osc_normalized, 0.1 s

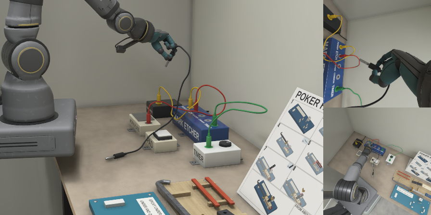R 474 209 264, 64 -11 -76, 52 80 31, 3, tips 16 27 90, 16 47 92, 6 38 52. Base. Camera 222 -1377 558, 13 95 -27, 99 -13 1

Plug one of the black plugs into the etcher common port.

[0.115, -0.012, -0.092, -0.106, -0.051, -0.027, 1.00, 0.000, 0.000, 0.000, 0.000, 0.000, 0.000, 0.000, 0.000, 0.000, 0.000, 0.000, 0.000]
